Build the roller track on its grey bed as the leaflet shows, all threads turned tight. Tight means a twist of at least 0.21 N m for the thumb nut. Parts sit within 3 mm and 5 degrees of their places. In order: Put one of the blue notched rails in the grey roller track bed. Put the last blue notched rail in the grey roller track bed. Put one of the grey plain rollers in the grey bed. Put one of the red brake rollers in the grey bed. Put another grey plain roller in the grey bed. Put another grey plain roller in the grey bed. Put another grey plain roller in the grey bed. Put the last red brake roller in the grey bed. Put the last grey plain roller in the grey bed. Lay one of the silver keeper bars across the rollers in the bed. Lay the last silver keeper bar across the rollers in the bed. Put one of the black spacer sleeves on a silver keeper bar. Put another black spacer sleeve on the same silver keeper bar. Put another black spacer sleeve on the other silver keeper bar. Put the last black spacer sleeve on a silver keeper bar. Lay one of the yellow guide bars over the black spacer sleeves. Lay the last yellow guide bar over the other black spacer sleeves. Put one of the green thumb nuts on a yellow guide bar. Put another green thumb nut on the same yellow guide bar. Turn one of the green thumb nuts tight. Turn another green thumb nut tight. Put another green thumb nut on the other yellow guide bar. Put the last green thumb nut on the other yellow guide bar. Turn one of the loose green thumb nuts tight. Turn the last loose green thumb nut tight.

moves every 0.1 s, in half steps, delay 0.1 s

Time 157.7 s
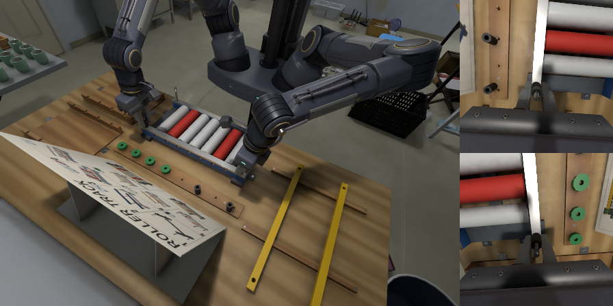C551 R439628383500600500452500412016e462521441 L517628340483598509549500587017e600553359

hold
hold
hold
R498500504500500500518 L499498502500500500517
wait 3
R501498503
hold
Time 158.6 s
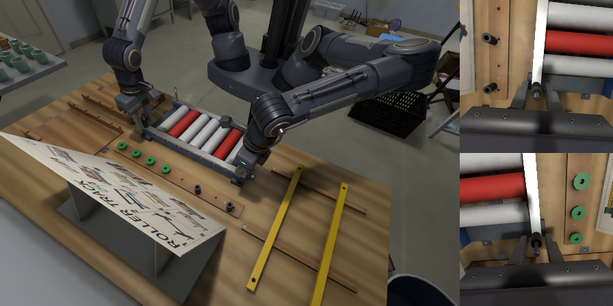C551 R439629384500600500452500413034e462521441 L517628340483598509549500587034e600552359

hold
hold
R500474500 L502476501
R503448499 L502452501
R513434490 L500432496500498500500
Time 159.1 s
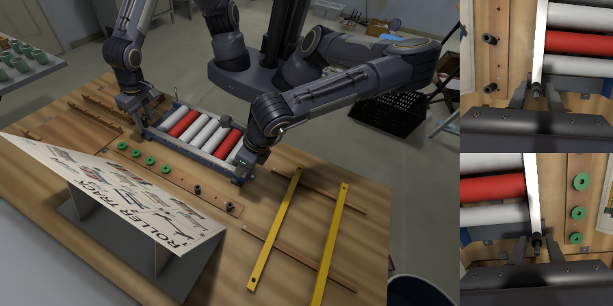C551 R439627383500600500452500413034e462520442 L517627340483598509549500587034e600552359

R525440476499500497500 L493432484499494497500
R545468449498500495500 L484452459497488492500
R563496426496500494500 L477476434495480487500e441508491
R576510415497500492500 L477514419493474484500
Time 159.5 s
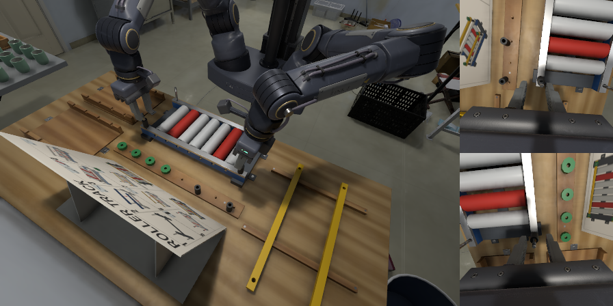C551 R444615378502600499451500413034e465518443 L516614335485599507545500590034e597546361

R576510417495500491500 L481546421492470482500
R578508415495500491500 L483562432492472482500
R576510417495500491500 L486566449495478485500
R576512417494500493500 L493558471497488492500
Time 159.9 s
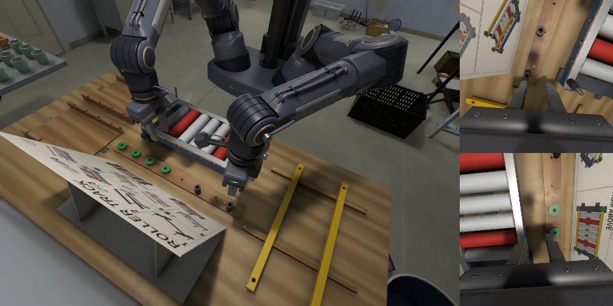C551 R460618359508600496451501413034e470526431 L511621319496600501526500597034e580553358

R575514418494500493500 L498542490
R577516419495500491500 L502520501
R571522421495500491500
R563526431494500493500
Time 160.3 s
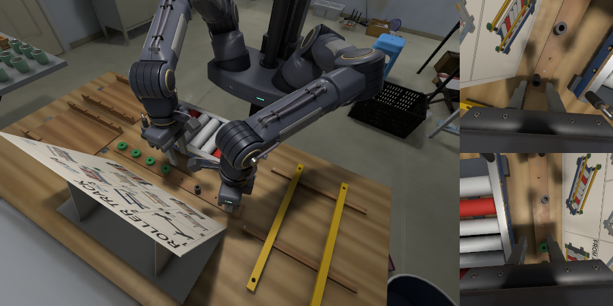C551 R476621340513599493452501413034e477538419 L510631315500600500520500598034e575558357

R551530443496500494500 L499498502
R529532467497500497500
R512534487
R500518500
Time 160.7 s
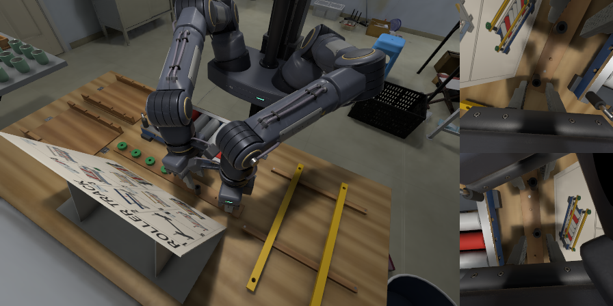C551 R487628328517598492452501412034e483554410 L510631314500600500520500598034e575558357

R498506504
hold
hold
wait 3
R500498506
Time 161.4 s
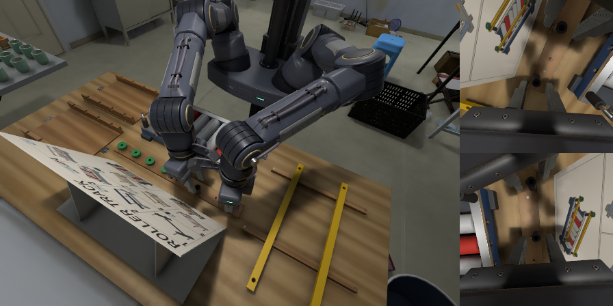C551 R487630327517598491452500412034e483556409 L510631315500600500520500598034e575558357

hold
hold
R499498502
R499502502 L501502503
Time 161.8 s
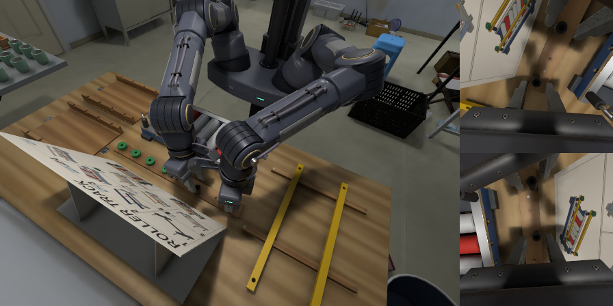C551 R487630328517598491452500412034e483555410 L510631315500600500520500598034e575558357

R501518503 L501518503
R501534503 L501536503e498526495
R501540503 L498540504e496530494
R499532502 L498532504
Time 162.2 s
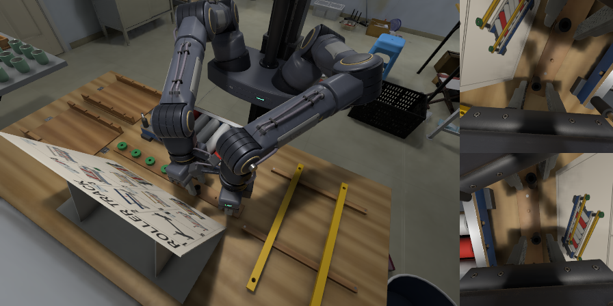C551 R488636327517598491452500412034e483557409 L510636315500600500520500598034e575561357

R499518502 L498516504
L501504503
R500498504
hold
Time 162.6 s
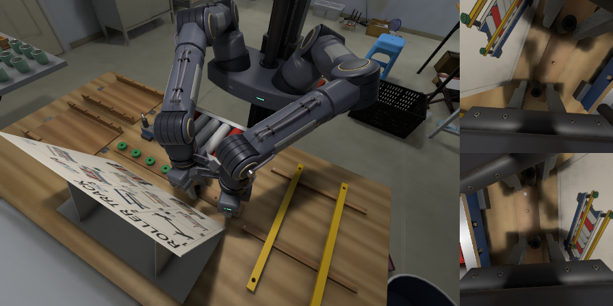C551 R487639327517598491452500412034e483560408 L510640315500600500520500598034e575563356

R500498504498500499466 L499498502498500499466
hold
L498498504500500500500
hold
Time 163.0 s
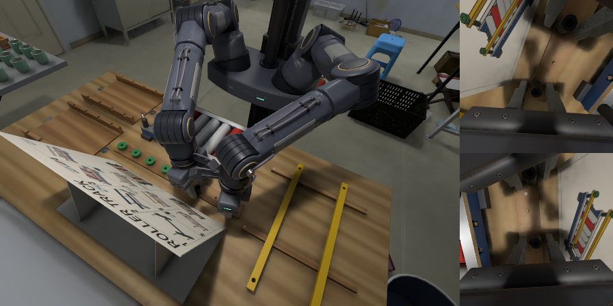C551 R487639327518598490452500412034e483559409 L510640315500600499520501598028e575563356

hold
L502498501
hold
hold
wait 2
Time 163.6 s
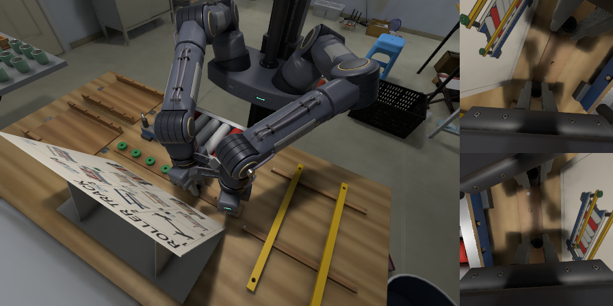C551 R488639328518598491452501412021e483559409 L510639315500600500520500598016e575563356

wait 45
R499498502500500500500
hold
hold
hold
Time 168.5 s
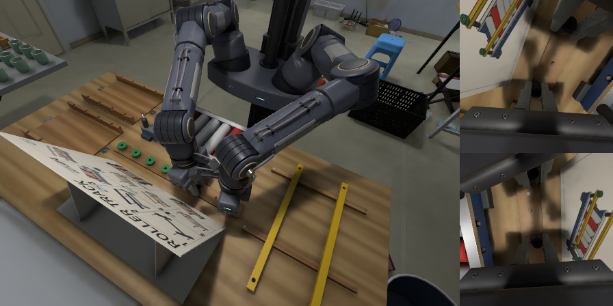C551 R488639328518598492452501412021e483559409 L510640315500600500520500598016e575563356

R501498503
hold
hold
hold
R501498503500500500513
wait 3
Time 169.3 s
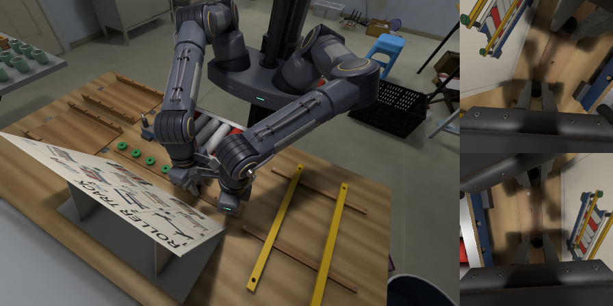C551 R488639328518598491452501412021e483559409 L510640315500600500520500598016e575563356

hold
hold
hold
hold
R495472502497502501500 L503472503
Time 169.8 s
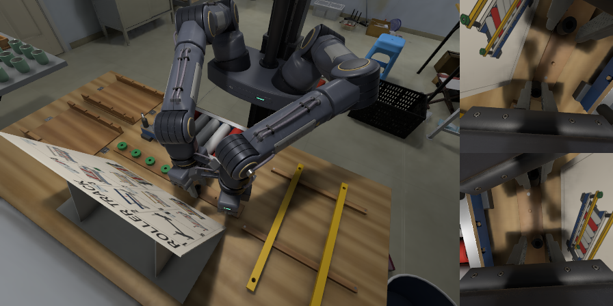C551 R488639328518598492452501412034e483559409 L510640315500600500520500598016e575563356

R488446508497506501500 L507442509
R471438533498518504500 L513420531
R455450562503528503500 L522418552
R443452580503534503500 L531418567e553438518
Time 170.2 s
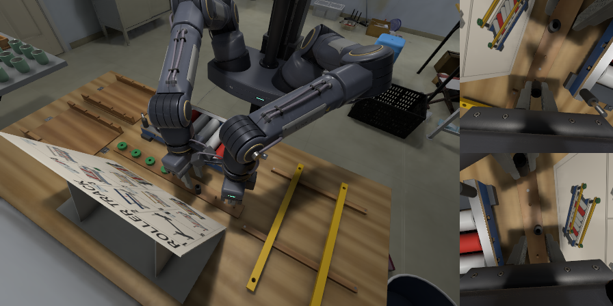C551 R484630332516598489444500417034e481550412 L512628319500600499520501598016e578556357

R440456588503538503500 L534422575e556442521
R439458590503538503500 L536430580
R439458590505538504500 L538438585
R440460588506536502500 L540450592
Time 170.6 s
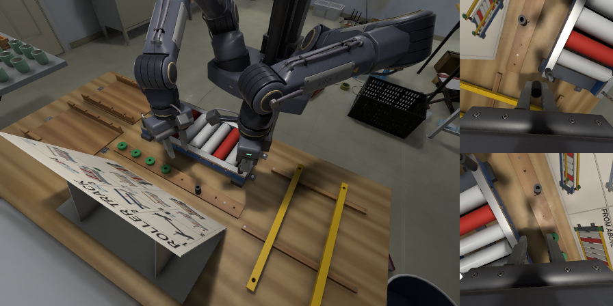C551 R471620351510599487424499435034e476529426 L520612334500600499520501598016e590542363

R440458588506536502500 L542462597e555448540
R439458590506536502500 L545478601502500501500e554454542
R442458589506536502500 L547490602e550458542
R442458589506534502500 L545498605e544460544
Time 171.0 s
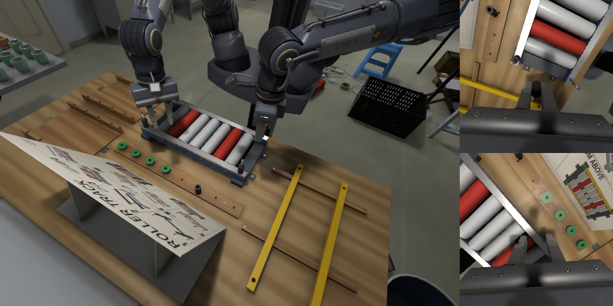C551 R458612369505599489409500459034e473516440 L529605355499600499520501598016e602529372

R443458587504534502500 L541506601e534464544
R440458588504534502500 L532514585e522474535
R439458590506534500500 L523522566e512486518
R439458590506536500500 L511530537e503502499
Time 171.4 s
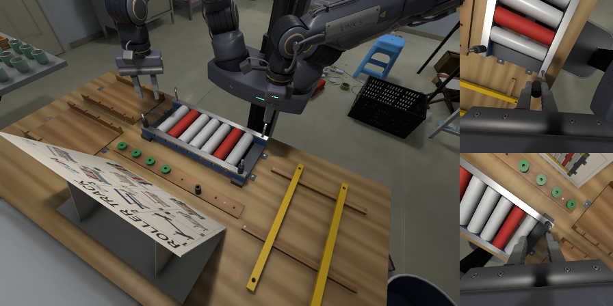C551 R446603388501600491401500483034e472507455 L537607374499600499520501598016e610521381

R443460587506536500500 L504530512
R443460587506536500500 L501520503
R442458589504536500500
R444458589504536500500
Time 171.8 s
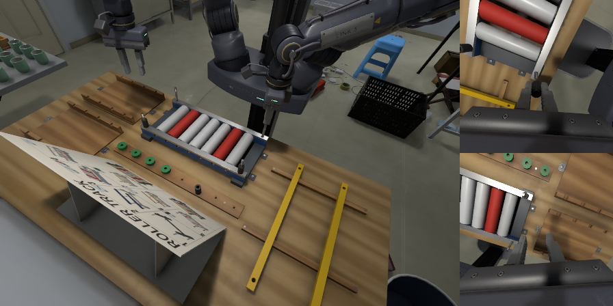C551 R433594407500600495401500511034e472502468 L538613377499600500520500598016e610522380

R442458589505538498500 L499498502
R443458585505536498500
R450462579504534500500
R461470564504528500500
